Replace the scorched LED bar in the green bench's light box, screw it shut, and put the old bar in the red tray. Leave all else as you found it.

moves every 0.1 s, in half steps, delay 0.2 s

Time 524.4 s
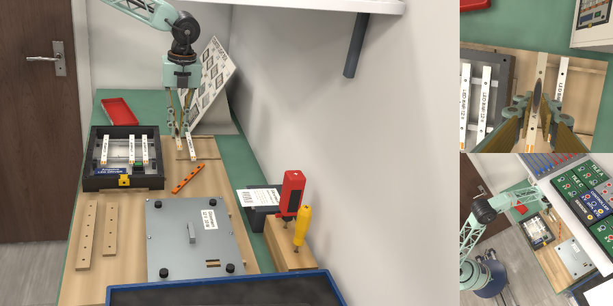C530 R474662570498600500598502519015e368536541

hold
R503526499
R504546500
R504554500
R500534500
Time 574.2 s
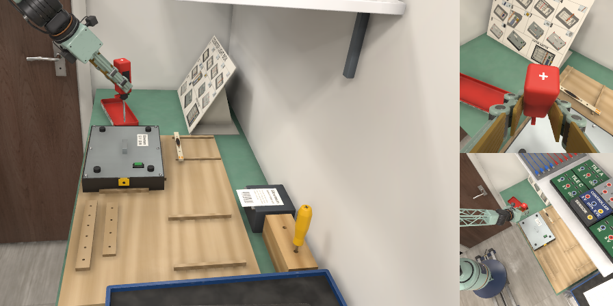C530 R420626575551575543565500424041e292482518

R428502489500502504500
R449502492
R474504497
hold
hold
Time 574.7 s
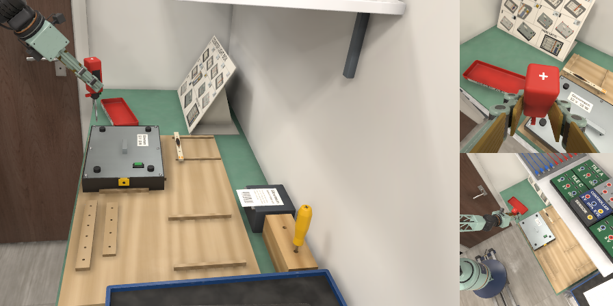C530 R401626572550576542564500423041e279478516

hold
hold
hold
R503506499
R505514498
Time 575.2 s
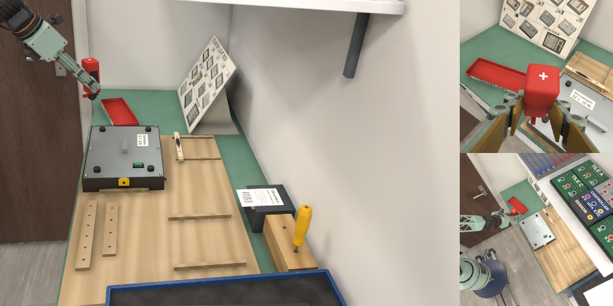C530 R401627572549576542564501424041e279478516

R505518498
R501514498
R498510499497500501500
R500514500
R500514500496500502500
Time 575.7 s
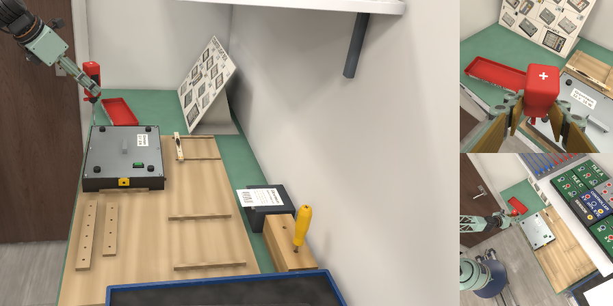C530 R402629572549576542564501424041e282479516

hold
hold
hold
hold
hold
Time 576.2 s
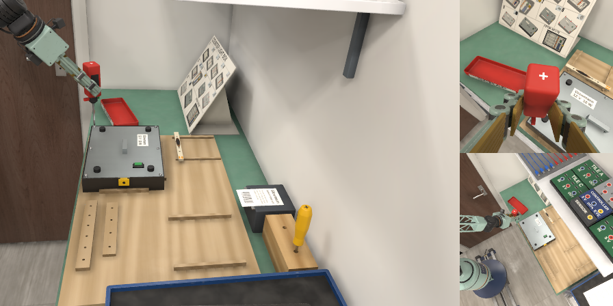C530 R402630572549576542565501424041e282479516

hold
hold
hold
R500512500
hold
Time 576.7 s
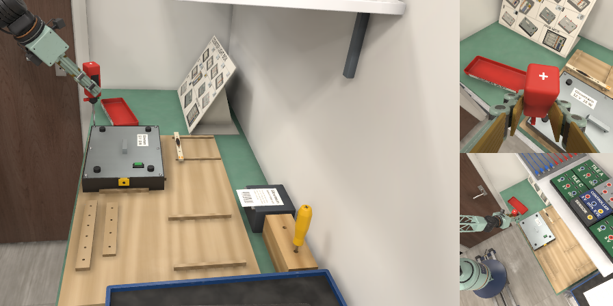C530 R402630572549576542565501424041e283479516

R500512500
hold
R500512500
hold
hold
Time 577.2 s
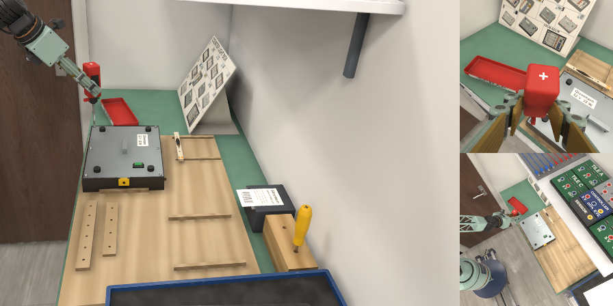C530 R402630572549576542565501424041e283479516

hold
R500512500
hold
hold
R500512500
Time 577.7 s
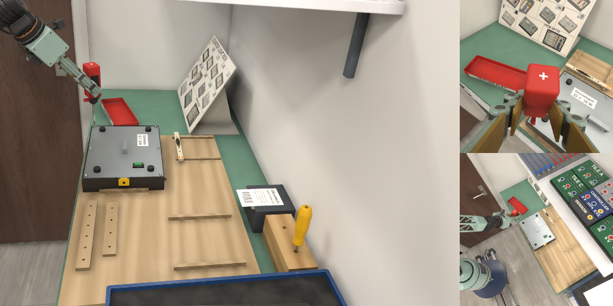C530 R402630572549576542565501424041e283479516

hold
hold
hold
hold
R501512498
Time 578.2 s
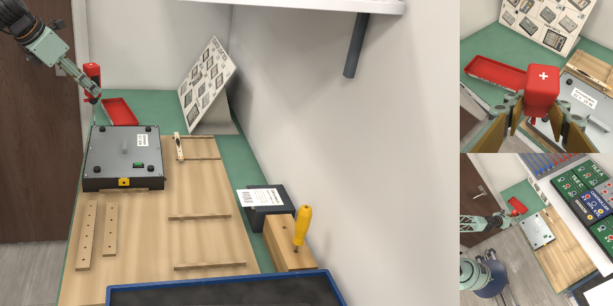C530 R402631572549577542565500424041e283479516

hold
R500512500
R500512500
hold
hold
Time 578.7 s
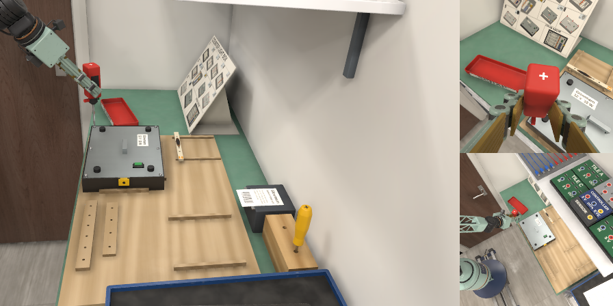C530 R402631572548576543566501425041e283479516

hold
R500504500497504501500
R500496500500504500500
R500494500501502498500
R500492500501498498500
R501490498501496498500
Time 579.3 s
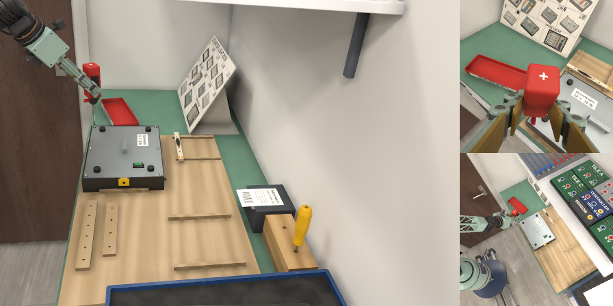C530 R402631572548576543566500425041e283479516

R501486498501494498500
R501478498
R500478496
R504486472500502500500
R509494443
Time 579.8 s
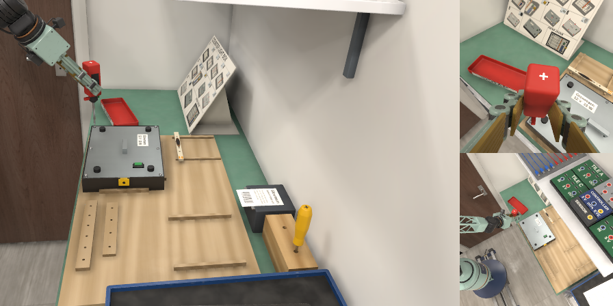C530 R402628571547576545568500427041e282479515

R514498414500504500500
R516500394498506499500
R519500386496508500500
R518502391
R515502412496506500500
